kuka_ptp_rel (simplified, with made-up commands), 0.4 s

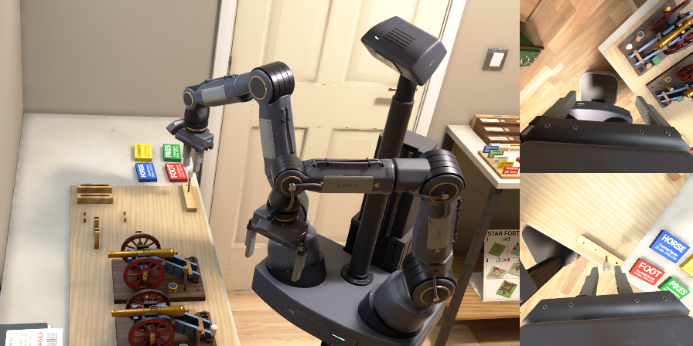R joints 64 -2 -40 102 4 60 -98, -16 -570 118, 0 0 -100, -12 -99 0, 29. L joints -49 31 0 78 -13 86 51, 371 -65 251, 0 0 -100, 0 -100 0, 110. Torso joints 477. Base. Camera 1512 482 1208, -76 -41 -50, -54 83 14

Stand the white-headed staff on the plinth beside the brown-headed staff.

R: PTP_REL {A1 0.29, A2 2.27, A3 -0.58, A4 1.76, A5 2.21, A6 -3.39, A7 -1.81}
L: PTP_REL {A1 0.03, A2 -0.07, A3 0.00, A4 0.08, A5 0.01, A6 -0.04, A7 -0.03}
